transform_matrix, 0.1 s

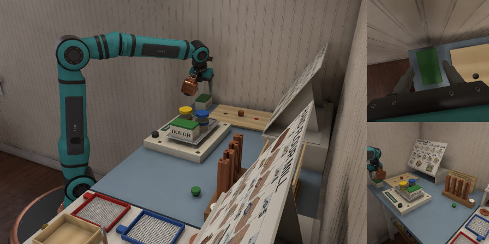R 613 395 102, 11 33 -94, 95 -31 0, 67. Base. Camera 674 -1053 616, -10 89 -44, 99 11 -2
matrix: 0.286 0.952 0.107 0.613 0.893 -0.306 0.330 0.395 0.347 0.001 -0.938 0.102; gripper: 0.067
base: 0.000 0.000 0.000

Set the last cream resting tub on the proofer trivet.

matrix: 0.286 0.952 0.107 0.613 0.893 -0.306 0.330 0.395 0.346 0.001 -0.938 0.098
